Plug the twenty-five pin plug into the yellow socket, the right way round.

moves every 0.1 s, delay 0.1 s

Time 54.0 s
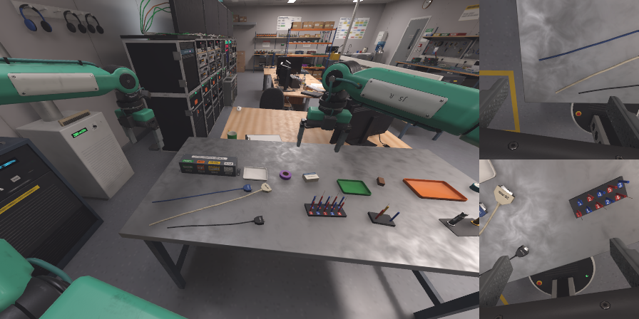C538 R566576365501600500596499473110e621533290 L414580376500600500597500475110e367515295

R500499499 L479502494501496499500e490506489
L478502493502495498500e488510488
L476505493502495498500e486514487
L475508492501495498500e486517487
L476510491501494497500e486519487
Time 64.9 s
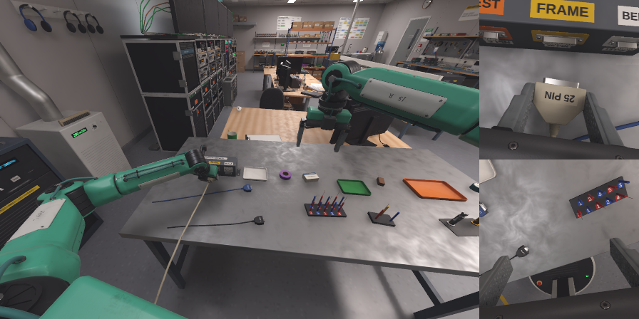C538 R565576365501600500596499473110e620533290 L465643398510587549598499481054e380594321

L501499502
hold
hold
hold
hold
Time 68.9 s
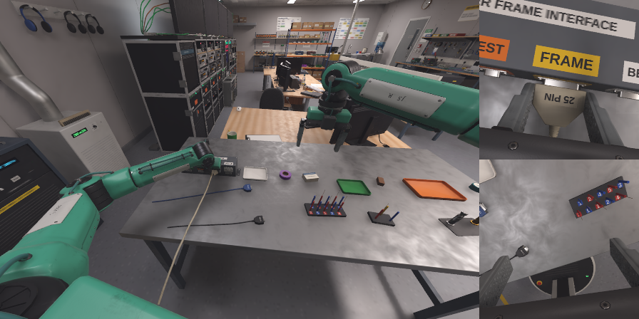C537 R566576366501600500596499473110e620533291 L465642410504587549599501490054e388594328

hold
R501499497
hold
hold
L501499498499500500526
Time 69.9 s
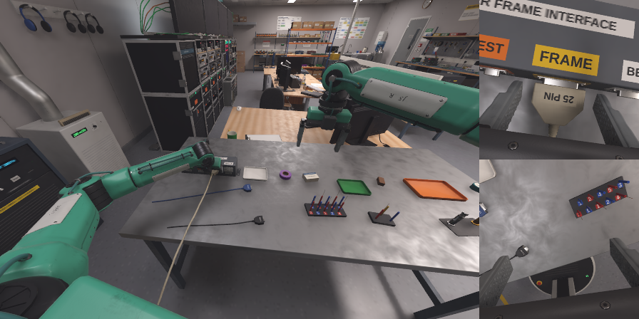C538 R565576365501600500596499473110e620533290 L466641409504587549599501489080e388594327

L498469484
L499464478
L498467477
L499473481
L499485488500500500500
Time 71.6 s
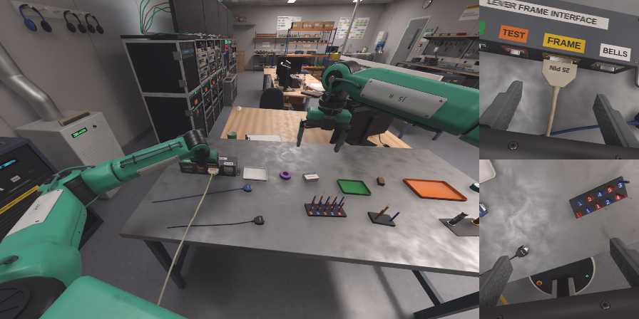C538 R565576365501600500596499473110e620533290 L464623398505587549599501489080e382587325

done
